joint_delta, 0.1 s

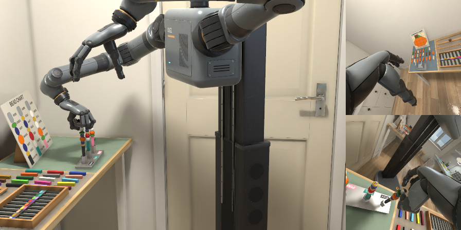R joints 17 67 -28 95 104 -102 -118, 393 -375 154, -6 4 -100, -75 65 7, 10, tips 17 28 107, 26 65 109, 6 44 74, -13 40 67. L joints 78 118 -65 128 -87 56 -143, 464 275 470, 6 -1 -100, -100 0 -6, 96, tips 17 13 122, 29 -106 123, 6 -107 125, -18 -107 121. Torso joints 803. Base. Camera 723 1416 639, -36 -90 -23, -93 38 -2

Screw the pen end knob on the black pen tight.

R510497488501485484484501t500500500i501500500m500500500r500500500 L501497502499499503502500 B500500500
